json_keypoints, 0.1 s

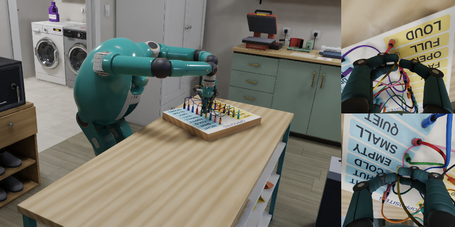R 550 13 77, 1 -1 -100, -10 100 -1, 2, tips 0 -10 130, 12 8 131, -12 10 132. L 487 206 76, -1 0 -100, 72 69 0, 1, tips 0 10 130, 12 -7 131, -12 -7 131. Base. Camera 1097 -1614 705, -39 85 -35, 90 44 6
{"right": {"points": [549.3, 14.2, 197.4, 551.1, 2.7, 77.5, 549.0, 24.1, 77.3], "thumb": [0.0, -10.0, 129.7], "index": [11.5, 7.7, 130.9], "middle": [-11.5, 9.5, 131.5]}, "left": {"points": [487.5, 205.6, 196.3, 494.1, 213.2, 76.3, 479.3, 198.9, 76.3], "thumb": [0.0, 10.4, 129.7], "index": [11.5, -7.3, 131.0], "middle": [-11.5, -7.2, 130.8]}, "base": [0.0, 0.0, 0.000]}

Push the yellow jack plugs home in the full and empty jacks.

{"right": {"points": [549.5, 14.2, 191.4, 551.0, 3.1, 71.5, 549.0, 23.6, 71.3], "thumb": [0.0, -11.0, 129.6], "index": [11.5, 2.7, 130.9], "middle": [-11.5, 4.2, 131.1]}, "left": {"points": [488.1, 204.8, 189.3, 494.6, 212.3, 69.3, 479.9, 198.1, 69.3], "thumb": [0.0, 6.4, 129.7], "index": [11.5, -2.3, 131.0], "middle": [-11.5, -2.2, 130.8]}, "base": [-0.1, 0.0, 0.000]}
